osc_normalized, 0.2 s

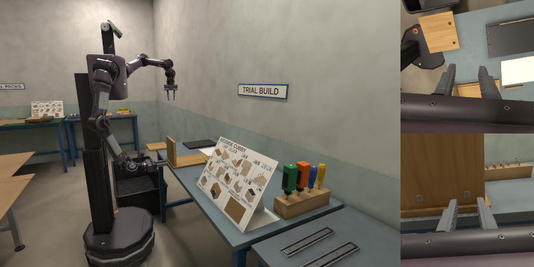R 378 -198 40, 97 25 1, 25 -97 0, 30. L 446 287 419, 0 0 -100, 100 0 0, 36. Base. Camera 402 -1482 556, 16 96 -24, 99 -16 0

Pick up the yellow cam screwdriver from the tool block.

[0.000, 0.000, 0.000, 0.000, 0.000, 0.000, 0.45, 0.000, 0.000, 0.000, 0.000, 0.000, 0.000, 0.35, 0.000, 0.000, 0.000]
